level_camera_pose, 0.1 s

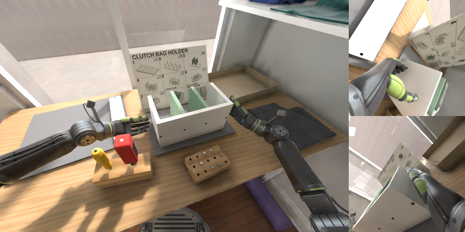R 213 414 408, -100 0 6, 6 1 100, 29, tips 56 104 74, 27 144 97, 4 153 102, -18 145 97, -40 123 85. L -125 420 368, 95 -1 30, 16 -83 -53, 80, tips 15 0 125, 21 -95 126, 4 -94 125, -12 -95 121, -28 -96 107. Base. Head 0 47. Camera 524, 0 73 68, 100 0 0
R553604352400500506506501600029t500500500i500500500m500500500r500500500l500500500 L469605342595499530516417447080t500500500i500500500m500500500r500500500l500500500 B500500500 E500500

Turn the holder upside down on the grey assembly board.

R550604349400500505505501600029m500500501r500499500 L472605341596501528516417447080m500499500 E499500
